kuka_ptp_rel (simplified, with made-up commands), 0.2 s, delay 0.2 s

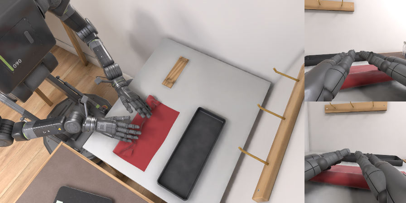R joints 0 9 -35 104 -24 -21 68, 445 34 -2, 45 63 -64, 87 -13 48, 29, tips 56 104 74, 27 143 97, 4 153 102, -18 145 97, -39 123 85. L joints -2 23 -27 109 20 -15 36, 441 55 3, 38 -67 -63, -87 -4 -49, 30, tips 55 -104 74, 27 -144 97, 4 -154 102, -17 -145 98, -39 -123 85. Torso joints 260. Base. Camera 741 -219 908, -24 38 -89, 88 48 -3

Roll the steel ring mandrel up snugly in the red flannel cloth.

R: PTP_REL {A1 0.83, A2 -0.11, A3 0.09, A4 -1.09, A5 0.36, A6 0.36, A7 0.07}
R: GRIP(28.8)
L: PTP_REL {A1 0.90, A2 0.03, A3 -0.22, A4 -0.65, A5 0.33, A6 -0.09, A7 0.10}
L: GRIP(30.0)
L: SET_little({little_x -1.5, little_y 0.6, little_z 0.3})
